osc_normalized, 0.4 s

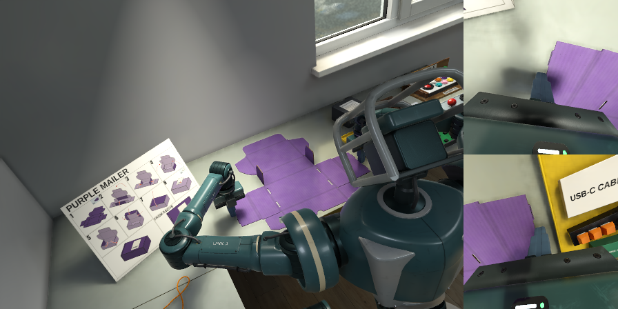R 507 -202 813, 0 -1 -100, 14 -99 1, 0. L 438 344 813, 0 0 -100, 14 -99 0, 0. Base. Camera -367 358 1698, 79 -6 -61, -22 -96 -19

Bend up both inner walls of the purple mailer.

[-0.005, 0.058, 0.209, 0.000, 0.000, 0.000, 1.00, 0.008, -0.064, 0.214, 0.000, 0.000, 0.000, 1.00, 0.000, 0.000, 0.000]
